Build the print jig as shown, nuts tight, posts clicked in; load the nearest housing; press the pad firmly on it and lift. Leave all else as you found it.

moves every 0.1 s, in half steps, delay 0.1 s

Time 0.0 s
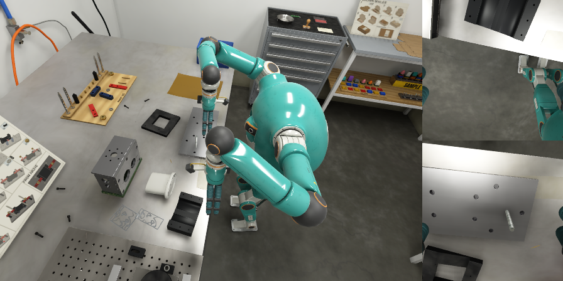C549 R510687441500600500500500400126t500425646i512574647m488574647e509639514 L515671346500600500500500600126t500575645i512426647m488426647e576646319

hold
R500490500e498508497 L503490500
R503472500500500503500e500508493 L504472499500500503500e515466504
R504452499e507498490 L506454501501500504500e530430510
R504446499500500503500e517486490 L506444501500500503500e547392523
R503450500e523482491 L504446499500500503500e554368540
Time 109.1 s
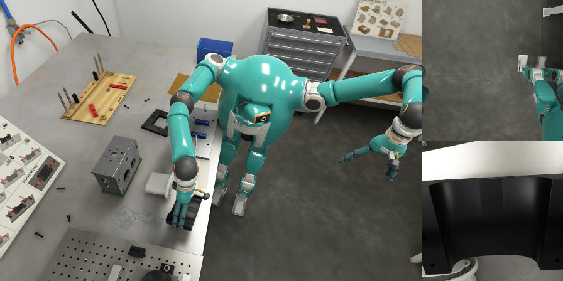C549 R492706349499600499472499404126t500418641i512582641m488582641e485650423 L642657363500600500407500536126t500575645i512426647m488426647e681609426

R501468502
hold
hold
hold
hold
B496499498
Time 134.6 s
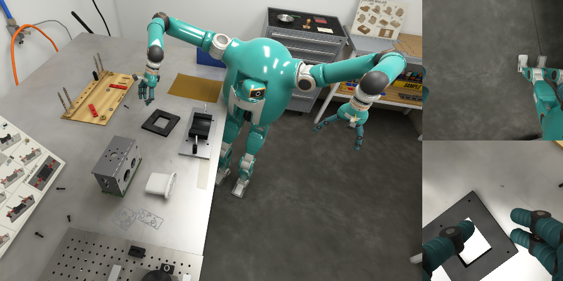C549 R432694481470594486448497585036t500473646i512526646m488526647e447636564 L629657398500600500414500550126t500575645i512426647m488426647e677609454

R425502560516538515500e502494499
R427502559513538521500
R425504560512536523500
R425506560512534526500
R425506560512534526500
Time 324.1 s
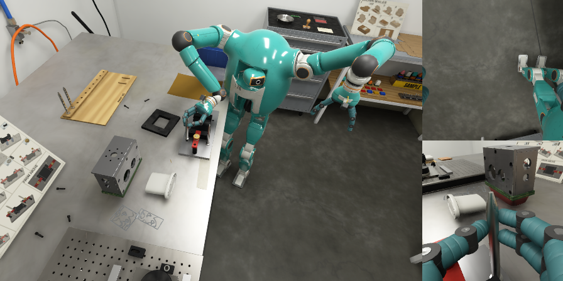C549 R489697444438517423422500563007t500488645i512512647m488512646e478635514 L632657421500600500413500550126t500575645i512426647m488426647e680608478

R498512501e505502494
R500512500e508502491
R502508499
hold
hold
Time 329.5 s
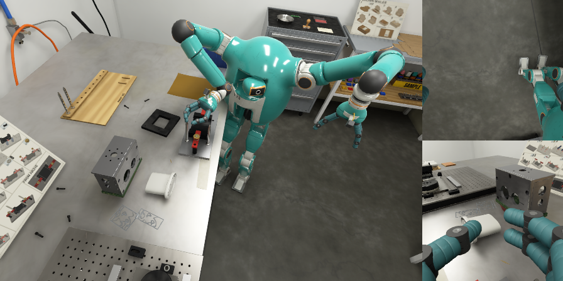C549 R492679430438518424422500563022t500480645i512519647m488519647e480616500 L629658398500600500414500550126t500575645i512426647m488426647e678608458

hold
hold
hold
hold
hold
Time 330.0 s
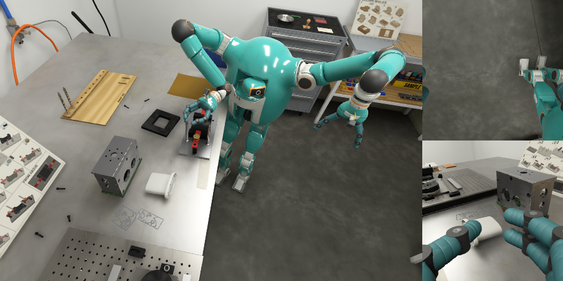C549 R492678430438517423422500563022t500480645i512519647m488519647e480616497 L629657399500600499414500550126t500575645i512426647m488426647e677608455

hold
hold
hold
hold
R476502508502504499500t500498500i500502500m500502500
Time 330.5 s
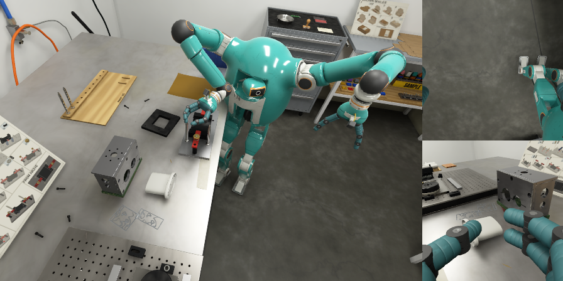C549 R492678429438517423422500563022t500480645i512519647m488519647e480616496 L629657398500600499414500550126t500575645i512426647m488426647e677608455

R450504520504510495500
R425506530505514494500
R409508535507518492500e453494554
R404510536506518491500e454494559
R403508537506520491500e456498562
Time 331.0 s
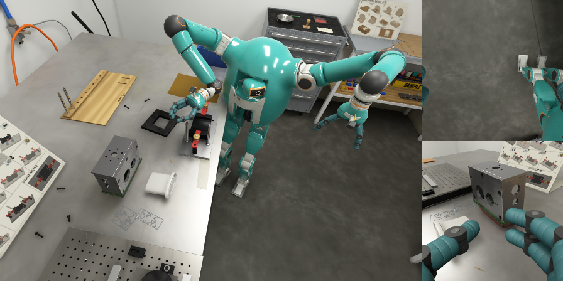C549 R474679436431524432430501572026t500478645i512521647m488521647e471615505 L629657398500600499414500550126t500575645i512426647m488426647e677608455

R403510537507520492500e456502562
R404506536505518494500e463500562
R404512536505520494500e467506554
R404506536503520498500e472504553
R404508536503522498500e473512547
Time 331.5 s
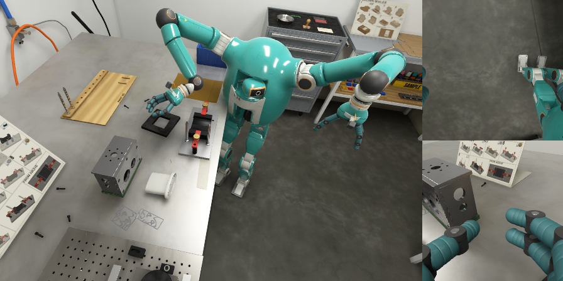C549 R447682447421532447445502583026t500478645i512521647m488521647e460615522 L629657398500600499414500550126t500575645i512426647m488426647e677608455

R404510536503522498500e468526551
R404510536503520498500
R403508537503520498500
R403512537503520498500e480526534
R404510536501522502500e480530530
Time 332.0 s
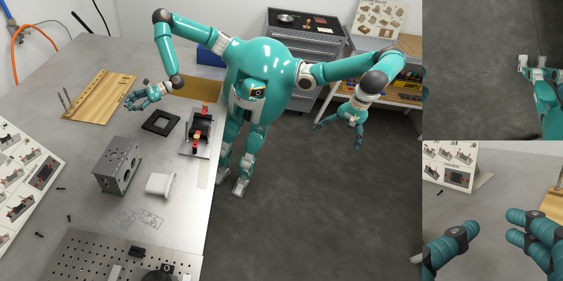C549 R420685458413535465462500593026t500478645i512521647m488521647e453620535 L629657398500600500414500550126t500575645i512426647m488426647e677608455

R404510536501522504500e485526521
R404508536501520504500e492516513
R404508536501520504500
R404512536501520504500
R404510536501520504500
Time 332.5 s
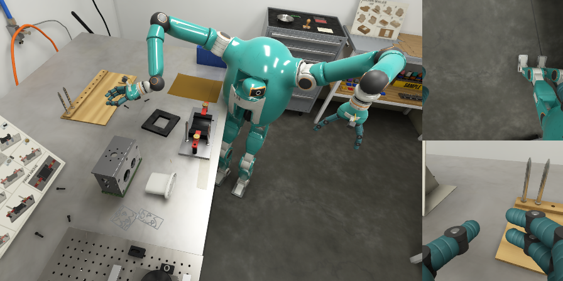C549 R394688468407532483481498598026t500478645i512521647m488521647e450627540 L629657398500600500414500550126t500575645i512426647m488426647e677608455

R404510536499520506500
R404510536499520508500e496522478
R404510536500520510500
R405510533500518510500
R404508536498518511500
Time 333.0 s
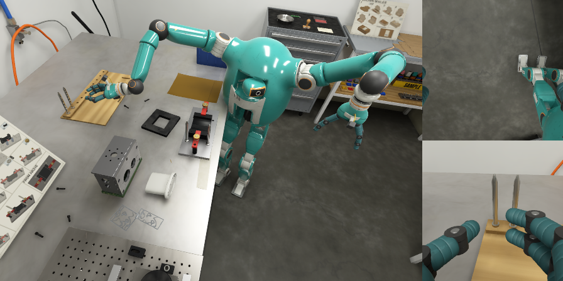C549 R367690479403526501501497600026t500478645i512521647m488521647e448633536 L629657398500600500414500550126t500575645i512426647m488426647e677608455

R404510536498518511500
R411514531497516510500
R438528521499512506500
R468540511501506504500
R488528504
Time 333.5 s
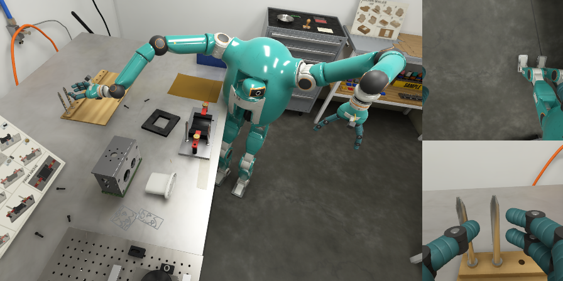C549 R345695488403518515515498599026t500478645i512521647m488521647e448648527 L629657398500600499414500550126t500575645i512426647m488426647e677608455

hold
R502500499
R502502499
hold
hold
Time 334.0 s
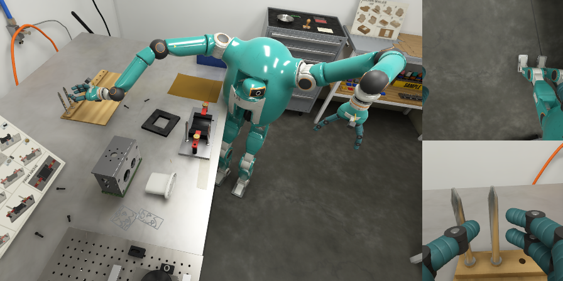C549 R344697488403517515515499599026t500478645i512521647m488521647e448652525 L629657398500600500414500550126t500575645i512426647m488426647e677608455

R488502501
R476506505
R472508506
R472504503
R474504502
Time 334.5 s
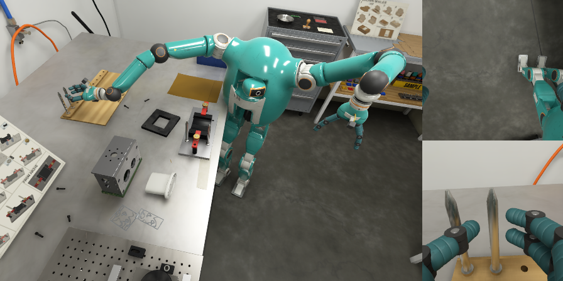C549 R339699489403517515515498599026t500478645i512521647m488521647e449656523 L629657398500600500414500550126t500575645i512426647m488426647e677608455

R478504504
R487502502
R496500501
hold
hold
hold
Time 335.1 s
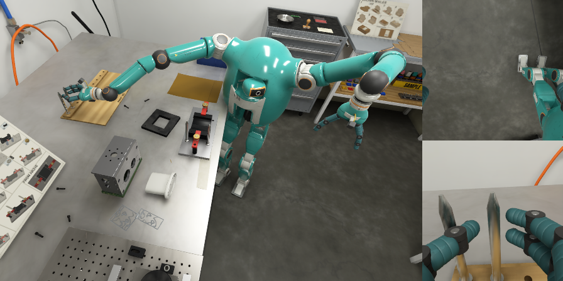C549 R336699489403517515515498599026t500478645i512521647m488521647e450663520 L629657398500600500414500550126t500575645i512426647m488426647e677608455

hold
Rt500505500i500494500m500495500
hold
Ri500494500m500495500
Rt500505500i500494500m500495500
Rt500505500i500494500m500495500
Ri500494500m500495500
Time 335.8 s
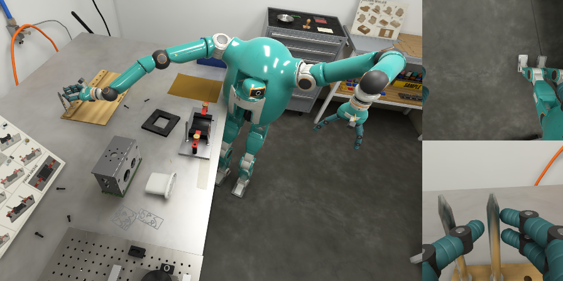C549 R336699489403517515515498599014t500484645i512515647m488515647e450663520 L629657398500600500414500550126t500575645i512426647m488426647e677608455

Ri500494499m500494500
Rt500502499i500497499m500498499
Rt500507497i500495498m500496498
Rt500511495i500493496m500494496
Rt500512495i500492496m500493497
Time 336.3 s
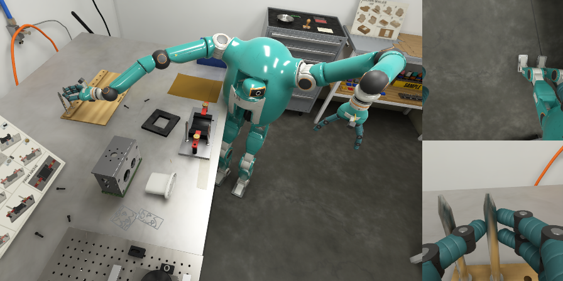C549 R336699489403517515515498599008t500486646i512511647m488512647e450663520 L629657398500600500414500550126t500575645i512426647m488426647e677608455

Rm500492497
hold
Ri500491497
hold
R500494500
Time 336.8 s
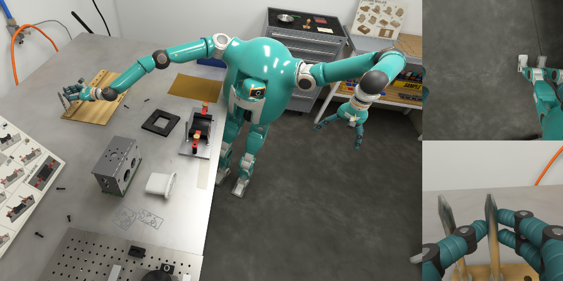C549 R336699489403517515515498599007t500487645i512511647m488512646e450663520 L629657398500600500414500550126t500575645i512426647m488426647e677608455

R500484500
R500468500
R500454500
R501446502
R502444499
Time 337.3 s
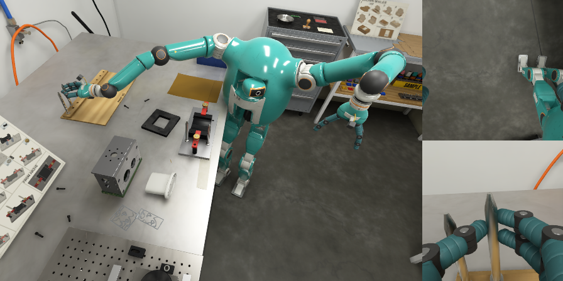C549 R336693489403517515515499599007t500487645i512511647m488512646e449657522 L629657398500600500414500550126t500575645i512426647m488426647e677608455

R500456500
R500478500
hold
hold
hold
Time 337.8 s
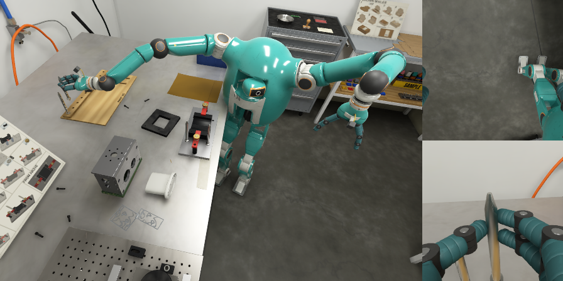C549 R336684490403517515515498599007t500487645i512511647m488512646e448651524 L629657398500600500414500550126t500575645i512426647m488426647e677608455

R500500500 B497501500
B489504500
B477508500
B465513500
B455516500
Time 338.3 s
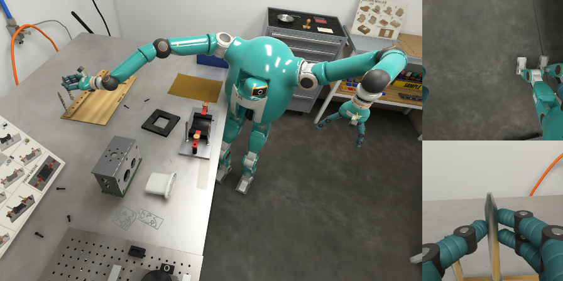C549 R340685493403517515515498599007t500487645i512511647m488512646e452651527 L633657402501600500414501550126t500575645i512426647m488426647e681608458

B447519500
B443520500
B441521500
B442521500
B445520500
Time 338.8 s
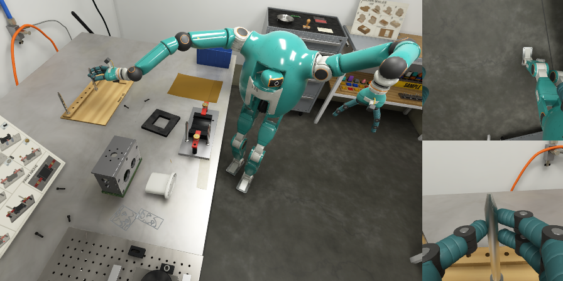C549 R365684515403517515515498599007t500487645i512511647m488512646e476651547 L658657424500600500414500550126t500575645i512426647m488426647e704608478

B451518500
B459515500
B470511500
B481507500
hold
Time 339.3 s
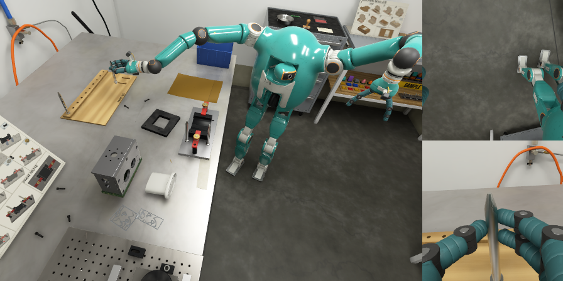C549 R385684531403517515515499599007t500487645i512511647m488512646e496651564 L678657440500600499414500550126t500575645i512426647m488426647e725608495

hold
hold
hold
hold
hold
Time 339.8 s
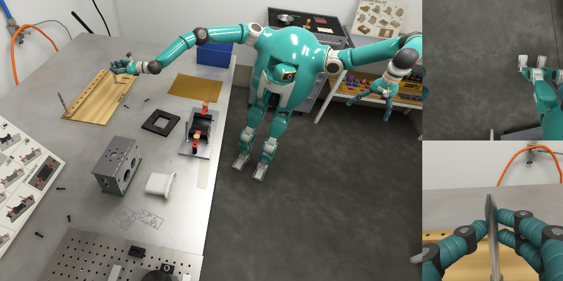C549 R384684531403517515515498599007t500487645i512511647m488512646e497651565 L677657439500600500414500550126t500575645i512426647m488426647e726608496

hold
hold
hold
hold
R522490486500496500500
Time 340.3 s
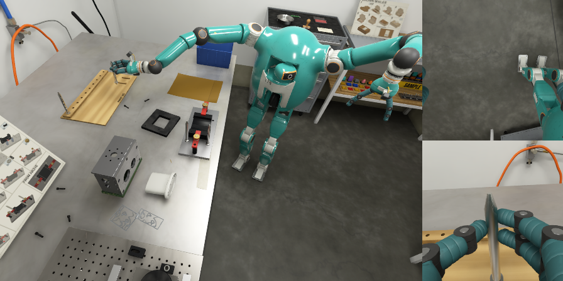C549 R385684531403517515515498599007t500487645i512511647m488512646e497651565 L678657440500600500414500550126t500575645i512426647m488426647e726608496

R545482467500492500500
R564474455500490500500
R577472446500488500500
R583470441500488500500
R585472440499488498500
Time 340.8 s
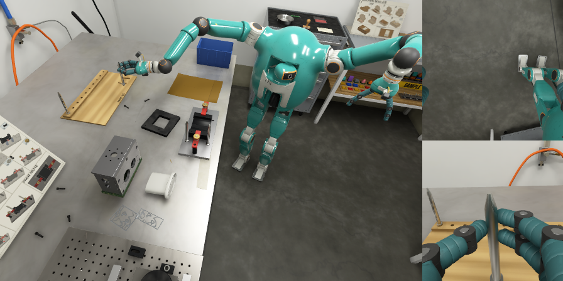C549 R400679520402517507506499600007t500487645i512511647m488512647e497640570 L678657440500600500414500550126t500575645i512426647m488426647e726608496

R587472443500486500500
R590474446500486500500e510464503
R592478450500486500500e512464499
R593482451500486500500
R594486456500486500500
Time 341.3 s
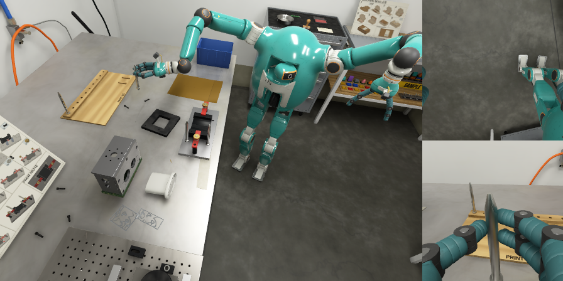C549 R424672504402517493493499600007t500487645i512511647m488512647e499630572 L678657440500600500414500550126t500575645i512426647m488426647e726608496

R596486459499486498500
R599490462499486498500
R600492464500486500500e513482483
R601496465500486500500e515480479
R600498471500486500500e515484477
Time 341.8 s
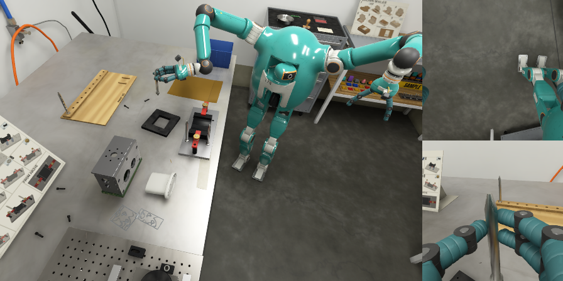C549 R451669493404518480479500598007t500487645i512511647m488512647e502624570 L678657440500600500414500550126t500575645i512426647m488426647e726608496

R603502474500486500500
R602502477500486500500
R603508479500484500500
R604508483500486500500
R605512487500486500500e524492458
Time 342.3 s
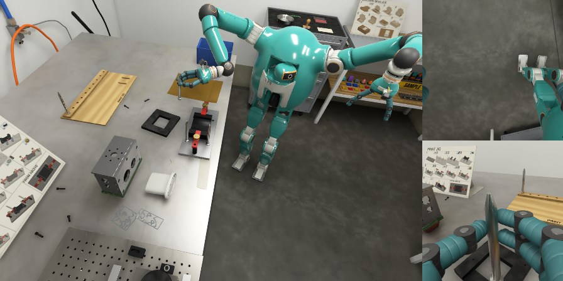C549 R480671486408518466466500594007t500487645i512511647m488512646e506621563 L678657440500600500414500550126t500575645i512426647m488426647e726608496

R604514490500486500500e527494455
R605518495499486498500e530496453
R605520497499486498500e547484443
R603524499500488500500e567470433
R596524499500488500500e579466435
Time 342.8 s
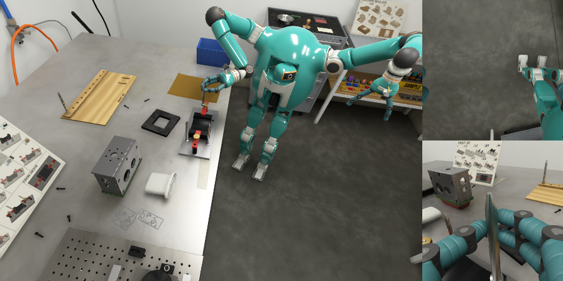C549 R509675483413518454453501588007t500487645i512511647m488512646e514619550 L678657440500600500414500550126t500575645i512426647m488426647e726608496

R570530501500492500500e560490446
R538546502500496500500e538514454
R513548501500498500500e530516463
R502542499e520518473
R500542497e507528480
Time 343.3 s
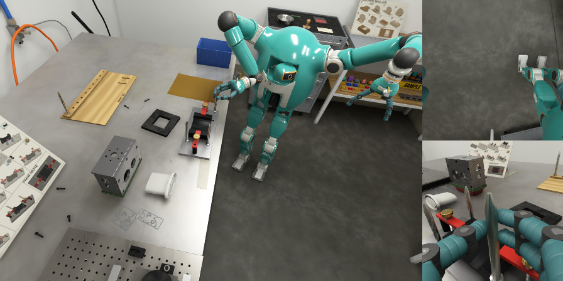C549 R522686483416517449448501586007t500487645i512511647m488512646e529618536 L678657440500600500414500550126t500575645i512426647m488426647e726608496

R499540498e503530483
R498536497
R498534497
R498518497
hold
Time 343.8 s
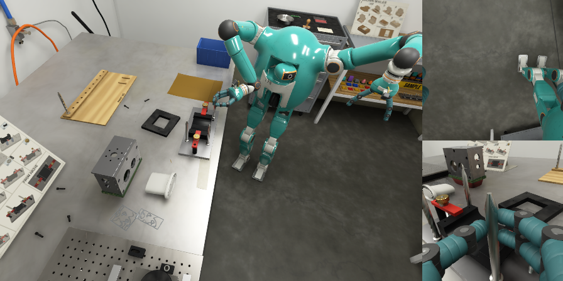C549 R522696482416518449448501586007t500487645i512511647m488512647e530625531 L678657440500600500414500550126t500575645i512426647m488426647e726608496

hold
hold
R500502500
R500506500t500510497i500490496
R500510500
R500512500
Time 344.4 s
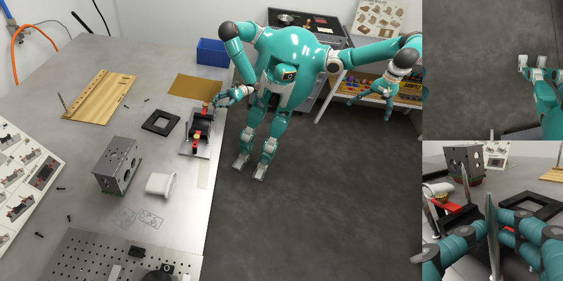C549 R522697482416518449448501586007t500487645i512511647m488512647e530626531 L678657440500600500414500550126t500575645i512426647m488426647e726608496

R498512501
R498512501
R500508500
hold
hold
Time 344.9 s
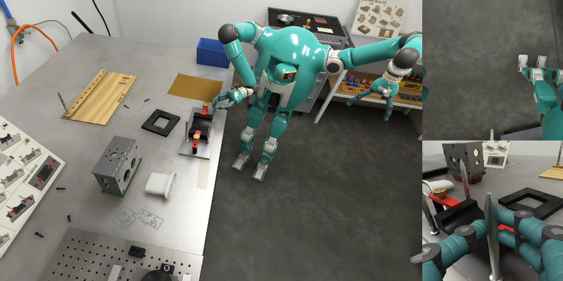C549 R521700482416518449448501586007t500487646i512511647m488512647e530629529 L678657440500600500414500550126t500575645i512426647m488426647e726608496

R500500500t500513494i500488495m500490496
Rt500523487i500480490m500482492
R500504500t500530481i500474486m500476488
R500508500t500530481i500474485m500475487
R500510500i500473485
R500514500
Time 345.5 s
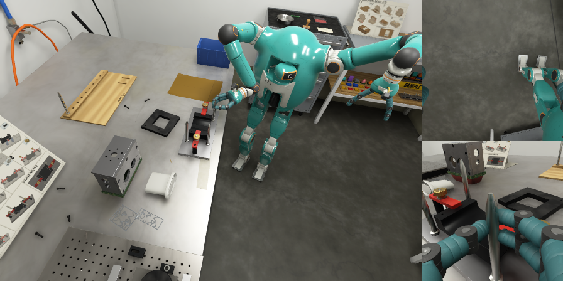C549 R521700482416517449448501586005t500489644i512510647m488511646e530630529 L678657440500600500414500550126t500575645i512426647m488426647e726608496

R500518500t500528483
R498522501
R500522503
R502520503t500529482i500474486
R502514503
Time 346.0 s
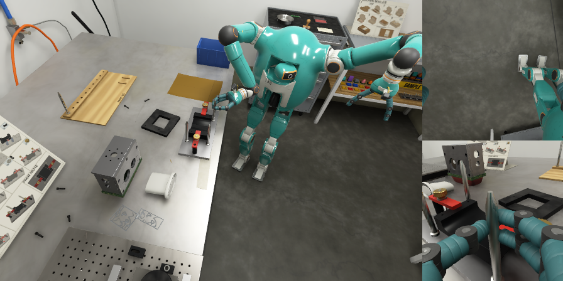C549 R521701482415516449449501586005t500489644i512510647m488512646e531631529 L678657440500600500414500550126t500575645i512426647m488426647e726608496

R502506503
R501500504
R502494503
R502494503
hold
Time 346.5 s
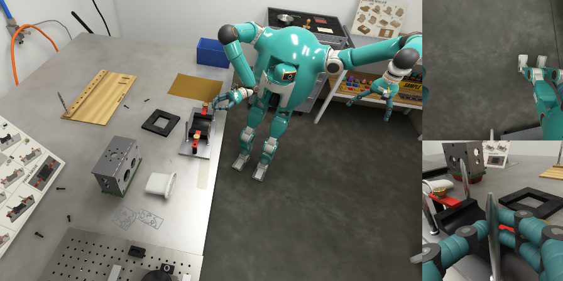C549 R521700482416518449448501586005t500489644i512510647m488511646e530630529 L678657439500600500414500550126t500575645i512426647m488426647e726608496

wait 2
Rt500523487i500480490m500480491
Rt500508496i500493497m500493497
Rt500499500i500501500m500501500
Rt500498500i500502500m500502500
R501496502t500498500i500503500m500503500
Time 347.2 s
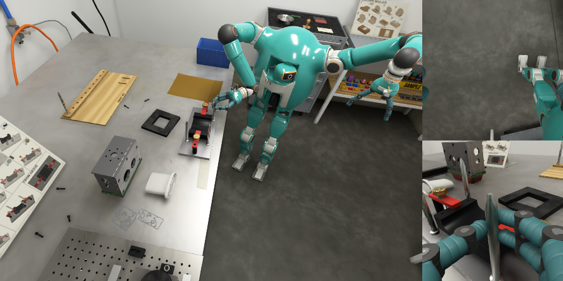C549 R521700482416518449448501586007t500487645i512511647m488512647e530629529 L678657439500600499414500550126t500575645i512426647m488426647e726608496

Rt500497500i500504500m500504500
Rt500494500i500507499m500505500
Rt500494500i500505499
Rt500497501
Ri500501500
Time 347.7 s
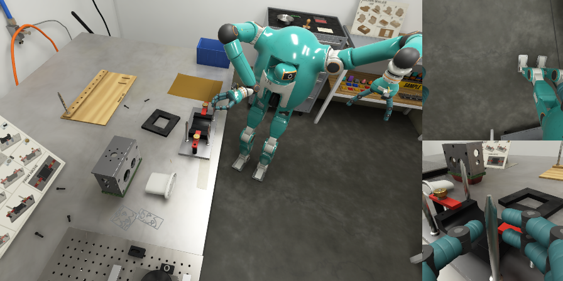C549 R521699482416518449448501586020t500481645i512518646m488518647e530629530 L678657440500600500414500550126t500575645i512426647m488426647e726608496

R504500502m500501500
R518496511
R535492521e528486487
R539480523e542468486
R533464521e545450494
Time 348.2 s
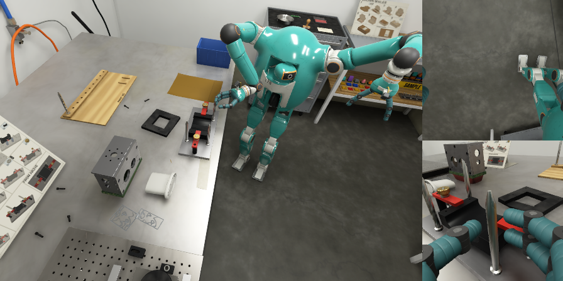C549 R526698485416518449448501585022t500480646i512519646m488519647e533628528 L678657440500600500414500550126t500575645i512426647m488426647e726608496

R518442511e535432514
R505424504e515424534
R500424500
R500442500
R500466500
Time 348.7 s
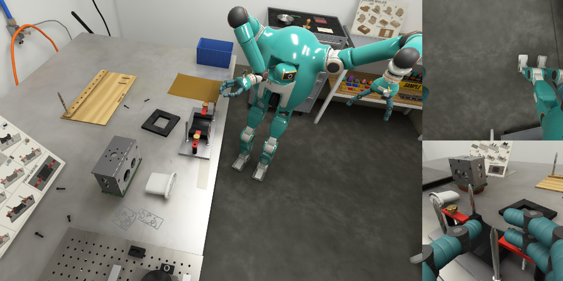C549 R530681487416518449448501586022t500480646i512519646m488519647e540611533 L678657440500600500414500550126t500575645i512426647m488426647e726608496

R500488500
R499498498
hold
hold
hold
B502498501
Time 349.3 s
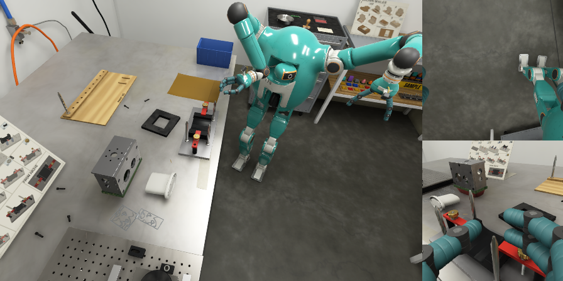C549 R530678487416518449448501586022t500480646i512519646m488519647e539608536 L678657440500600500414500550126t500575645i512426647m488426647e726608496

B509493505
B519487510
B529480516
B537474520
B542470523
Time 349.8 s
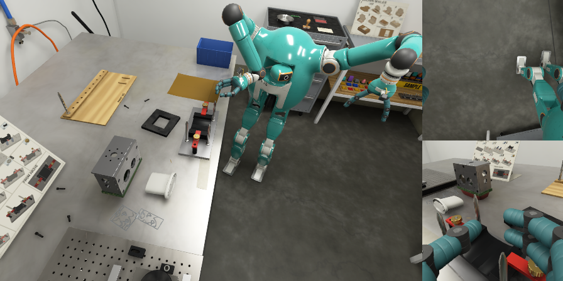C549 R523678479418518446445501584022t500480646i512519646m488519647e532608530 L672657437500600499412500547126t500575645i512426647m488426647e720608495

B545469524
B545469524
B544469524
B540472522
B533477518
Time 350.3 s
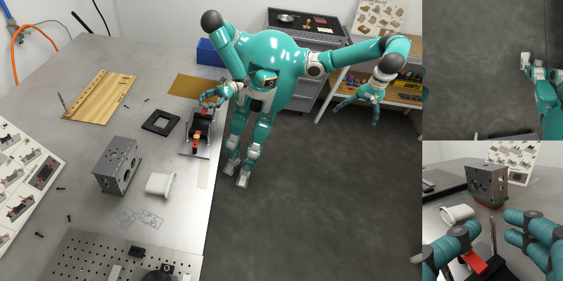C549 R505678456423518439438501578022t500480646i512519646m488519647e510608508 L657657428500600500408500539126t500575645i512426647m488426647e700608491

B525482514
B516489509
B506496504
R505498504
hold
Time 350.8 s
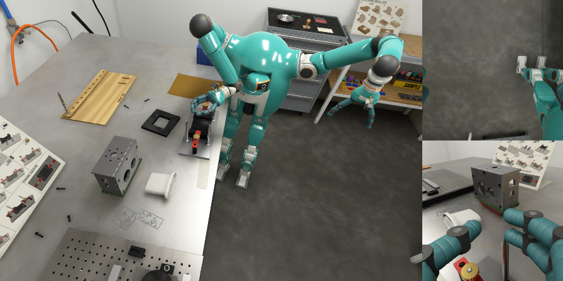C549 R498678446425518436435501576022t500480646i512519646m488519647e499608496 L651657424500600500407501535126t500575645i512426647m488426647e690608488

hold
hold
hold
hold
hold
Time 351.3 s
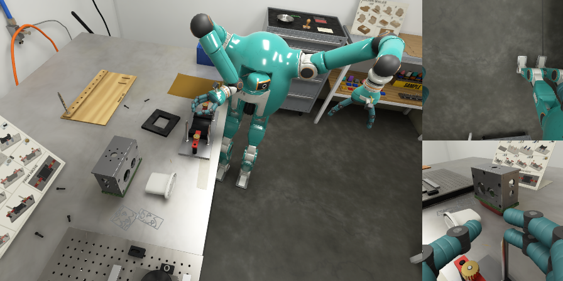C549 R498678447425518436435501576022t500480646i512519646m488519647e500608496 L652657424500600500407500536126t500575645i512426647m488426647e691608488

hold
hold
R474502505500502500500t500498500i500502500m500502500
R446504510502506499500
R420508516502508499500
